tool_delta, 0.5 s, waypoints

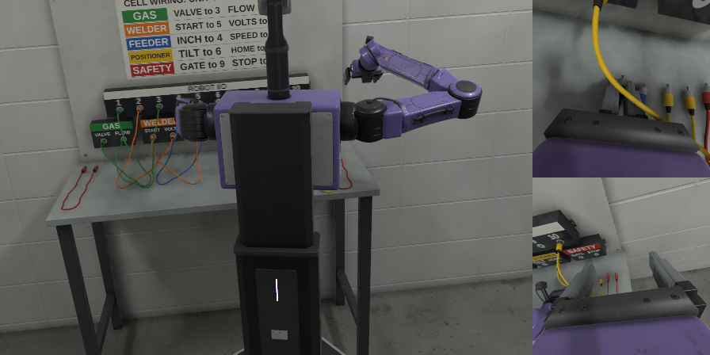R 306 520 1978, -7 59 81, 100 0 8, 94. L 20 805 2020, -4 71 71, 100 0 5, 14. Base. Camera 1628, -2 41 91, 100 6 0

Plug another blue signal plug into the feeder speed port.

R500500500 L521436442501500499486 B500500500
